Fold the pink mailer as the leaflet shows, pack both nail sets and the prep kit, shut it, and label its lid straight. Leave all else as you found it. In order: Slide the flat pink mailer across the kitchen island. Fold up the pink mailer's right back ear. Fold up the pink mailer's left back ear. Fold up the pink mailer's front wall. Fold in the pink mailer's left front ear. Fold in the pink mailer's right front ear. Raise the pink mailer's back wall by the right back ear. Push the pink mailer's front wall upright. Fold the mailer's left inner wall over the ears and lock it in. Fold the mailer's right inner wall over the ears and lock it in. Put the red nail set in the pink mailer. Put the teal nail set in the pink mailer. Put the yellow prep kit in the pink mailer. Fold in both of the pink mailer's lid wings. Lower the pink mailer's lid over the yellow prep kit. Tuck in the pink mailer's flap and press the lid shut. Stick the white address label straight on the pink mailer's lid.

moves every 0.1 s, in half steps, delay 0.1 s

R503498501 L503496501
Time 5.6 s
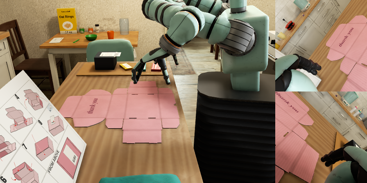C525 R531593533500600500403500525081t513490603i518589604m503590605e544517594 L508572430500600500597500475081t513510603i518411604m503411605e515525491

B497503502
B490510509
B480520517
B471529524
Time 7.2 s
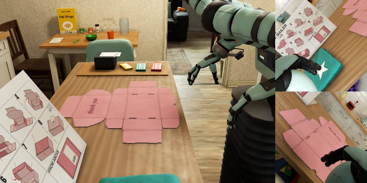C525 R560593474501600500400501503081t513490603i518589604m503590605e560518535 L559572368501600500600499497081t513510603i518411604m503411605e554525428

hold
hold
hold
hold
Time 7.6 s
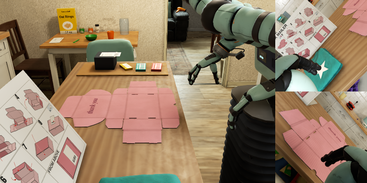C525 R561593472500600500400500503081t513490603i518589604m503590605e560517534 L561572366500600500600500497081t513510603i518411604m503411605e554525428

hold
hold
hold
L506494498500498500500
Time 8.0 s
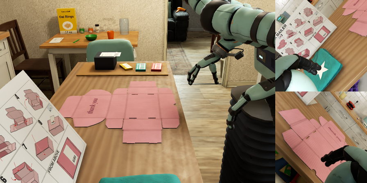C525 R561593473500600500400500503081t513490603i518589604m503590605e560517535 L560572367500600500600500497081t513510603i518411604m503411605e554525428

L506492494497494499500
L507488489496490499500
L508482485494488500500
L509476481491484499500
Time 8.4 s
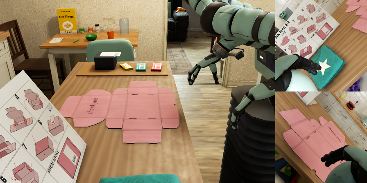C525 R561593473500600500400500503081t513490603i518589604m503590605e560517535 L561571365501600498600499502081t513510603i518411604m503411605e553526427

L509472476489478497500
L511466474487476498500
L511460474484474501500
L511454474482470502500
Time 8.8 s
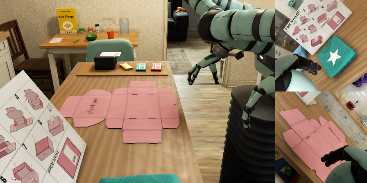C525 R561593473500600500400500503081t513490603i518589604m503590605e560517535 L563564359504599490598498519081t513510603i518411604m503411605e552531427

L507446477480470502500
L501440483477470505500
L495436491473470508500e493572492
L488432502469472510500
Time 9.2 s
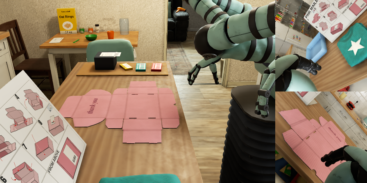C525 R561593473500600500400500503081t513490603i518589604m503590605e560517535 L563553353505597475591506541081t513510603i518411604m503411605e550541425

L479430513468476512500
L469432527467480515500
L457438543467484517500
L443448560466492517500e513592488
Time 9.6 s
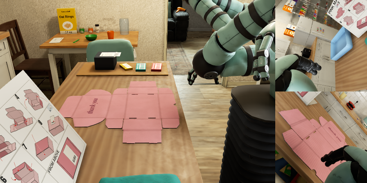C525 R561593473500600500400500503081t513490603i518589604m503590605e560517535 L556536358502587450580528553081t513510603i518411604m503411605e550561424

L431460581466500517500e519596486
L419468601463514510500e522586491
L408466626452530494500
L400458653435546472500
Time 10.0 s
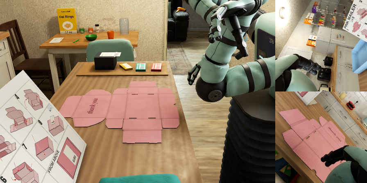C525 R561593473500600500400500503081t513490603i518589604m503590605e560517535 L540529374494571430581545538081t513510603i518411604m503410605e553575423

L398454681418554455500e507516523
L405462704404554449500e505504522
L424478711397546453500e502502514
L447490691396536470500e498500488
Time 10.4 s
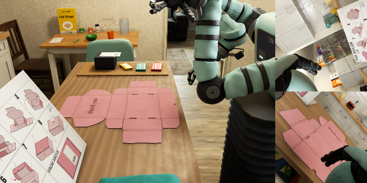C525 R561593473500600500400500503081t513490603i518589604m503590605e560517534 L516519420476511404597513477081t513510603i518411604m503410605e556579429

L467500655400526494500e494498447
L476520623404524509500e492492414
L471546589399518513500e498492387
L474536536383496522500e512500372
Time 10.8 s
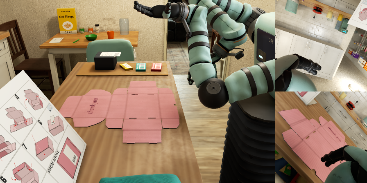C525 R561593473500600500400500503081t513490603i518589604m503590605e560517535 L509520447463452421592492462081t513510603i518411604m503410605e555579419

L492498488375470535500e530510375
L516476478372454547500e540516387
L529486499368448548500e546514395
L524520524365446545500e549508405
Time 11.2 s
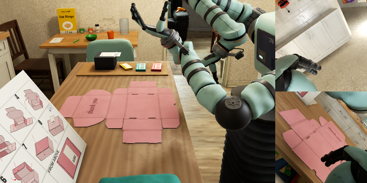C525 R561593473500600500400500503081t513490603i518589604m503590605e560517535 L509519449494401490600495495081t513510603i518411604m503410605e560581394

L516548543368454540500e547500418
L512558557380470532500e536490436
L517546566398490522500e522480455
L526528569412504513500e508472472
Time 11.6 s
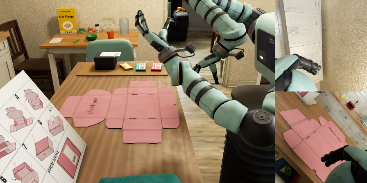C525 R561593472500600500400500503081t513490603i518589604m503590605e560517535 L513531462509433574595527513081t513510603i518411604m503410605e570582377

L533522565420510506500e501470483
L536526554424510505500e498468486
L535532539426510505500e498466486
L536536526428506504500e496466489
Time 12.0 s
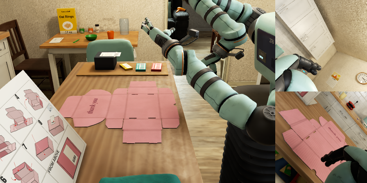C525 R561593473500600500400500503081t513490603i518589604m503590605e560517535 L519540475517485597594531488081t513510603i518411604m503410605e571577372

L535540512430504505500e499470490
L529542497433502507500e499472490
L524542484435500508500e499474490
L518542471437496507500e499478492
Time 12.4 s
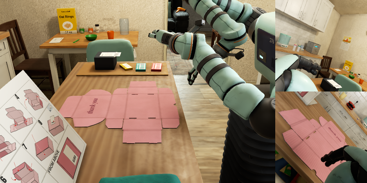C525 R561593473500600500400500503081t513490603i518589604m503590605e560517535 L525552476519535592593523472081t513510603i518411604m503410605e571570370

L513536462440494509500e500478494
L511532455442494508500e500478494
L509526449444492509500e500480494
L506518446449492512500e501482496
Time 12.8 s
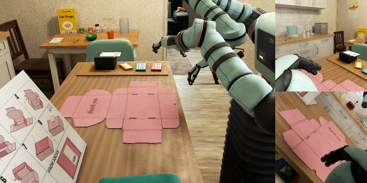C525 R561593473500600500400500503081t513490603i518589604m503590605e560517535 L527562464511576565594514468081t513510603i518411604m503410605e572565367

L503512444451492511500e501482496
L501506445455490510500e499484498
L500500448459490511500e499486498
L499496450464490511500e499488498
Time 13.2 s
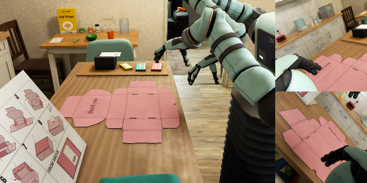C525 R561593473500600500400500503081t513490603i518589604m503590605e560517535 L527565452502592540595511471081t513510603i518411604m503410605e573562366

L500494454468490510500e499490498
L499492458469492510500e499490498
L501488464474494510500e500492500
L500488468480494509500e500494500
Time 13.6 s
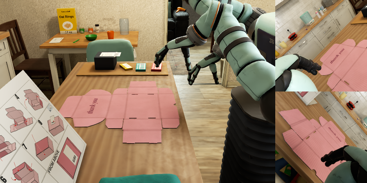C525 R561593473500600500400500503081t513490603i518589604m503590605e560517535 L526564441492598517596512474081t513510603i518411604m503410605e573559365

L500490475483494507500e500496500
L500490481487496504500e498496501
L502490487490498503500e499496503
L503494495494498502500
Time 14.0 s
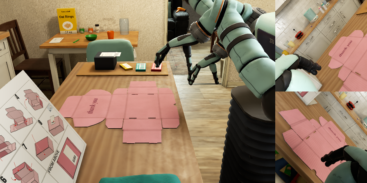C525 R561593473500600500400500503081t513490603i518589604m503590605e560517535 L526563434487599505596514476081t513510603i518411604m503410605e574558364

hold
hold
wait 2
L505494503
hold
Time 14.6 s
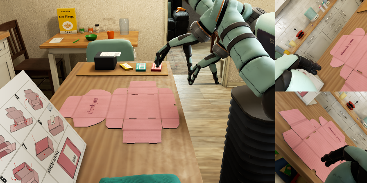C525 R561593473500600500400500503081t513490603i518589604m503590605e560517535 L526562434487599504596514476081t513510603i518411604m503410605e574557364

hold
hold
hold
R504500501499500496500
R511504501495500491500
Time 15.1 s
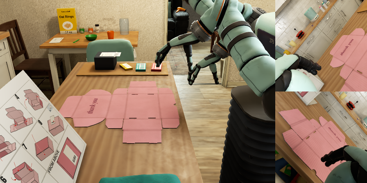C525 R561593473501600500400501503081t513490603i518589604m503590605e560517535 L526562434487599504596514476081t513510603i518411604m503410605e574557364

R516510499493500483500e496512514
R523514499488502476500e496514520
R530516497484502469500e492522534
R539516492479504460500e489530539
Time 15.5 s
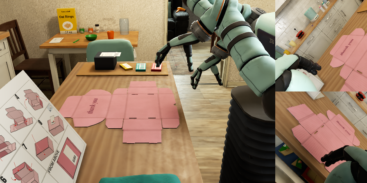C525 R566596471519598492402519503081t513490603i518589604m503590605e559521539 L526562434487599504596514476081t513510603i518411604m503410605e574557364

R546512487473506454500e492536542
R553506481467510448500e493540550
R555494476460514439500e497546556
R554478470454520433500e500550565
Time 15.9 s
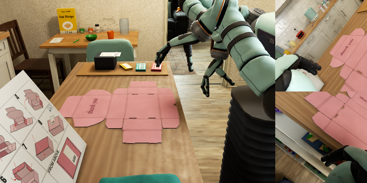C525 R577598467548583472414551502081t513490603i518589604m503590605e557527546 L526562434487599504596514476081t513510603i518411604m503410605e574557364

R544460467446528429500e505556570
R526440464441536426500e510562572
R502420468436546424500e518562576
R469406476432556423500e527560578
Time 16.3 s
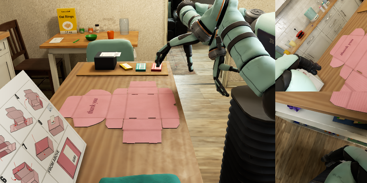C525 R585586458568530433451587489081t513490603i518589604m503590605e558538560 L526562434487599504596514476081t513510603i518411604m503410605e574557364

R432398492431566421500e533562578
R393398513432578417500e538560574
R358402541431588409500
R336412571431592400500e544548559
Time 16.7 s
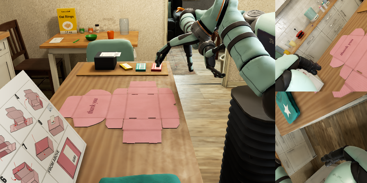C525 R565563457519458411494590456081t513490603i518589604m503590605e564549576 L526562434487599504596514476081t513510603i518411604m503410605e574557364

R334426592431588394500
R347444605429578388500
R369458611422568386500
R393474612416560388500e516512516
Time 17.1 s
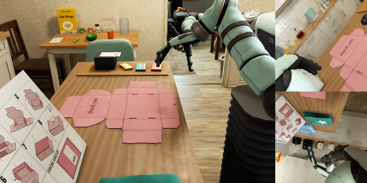C525 R527548478428446456514550415081t513490603i518589604m503590605e572555587 L526562434487599504596514476081t513510603i518411604m503410605e574557364

R419490608412556396500e510506512
R444504600412554402500e509506508
R468514590414550408500e509504508
R490522581419548417500
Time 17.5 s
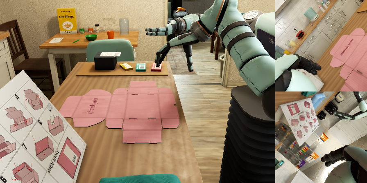C525 R508550505403518513483478404081t513490603i518589604m503590605e576557591 L526562434487599504596514476081t513510603i518411604m503410605e574557364

R508526571427548422500
R519524561433546429500e506500506
R529522552440544437500e506502505
R537518543448540443500e509502508
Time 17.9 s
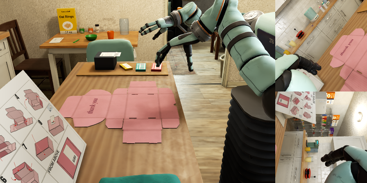C525 R511558518430569519440459431081t513490603i518589604m503590605e578557593 L526562434487599504596514476081t513510603i518411604m503410605e574557364

R541512535456536449500e505502503
R543508528463534457500e505502503
R541506523471530463500e503500503
R536500520477524467500e503498503
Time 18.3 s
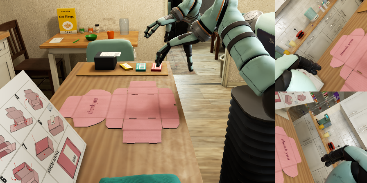C525 R522562526467594507411471466081t513490603i518589604m503590605e580557595 L526562434487599504596514476081t513510603i518411604m503410605e574557364

R531498518481520473500e503502503
R528496514485516480500e503502501
R522496510489512485500e500502500
R516496505494510489500
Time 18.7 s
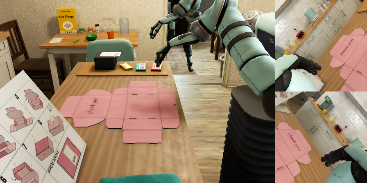C525 R527562529482598499404483479081t513490603i518589604m503590605e581557596 L526562434487599504596514476081t513510603i518411604m503410605e574557364

R509498503498506494500e497500497
hold
hold
hold
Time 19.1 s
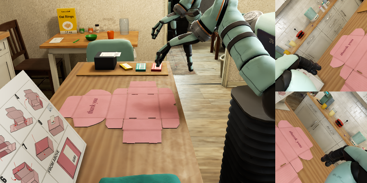C525 R529563529486599498402486483081t513490603i518589604m503590605e581557596 L526562434487599503596514476081t513510603i518411604m503410605e574557364

hold
R504496499
R506494498
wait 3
R471520501499502504500t500502501i500499501m500499500 L471522501499498504500t500498500i500501500m500501500
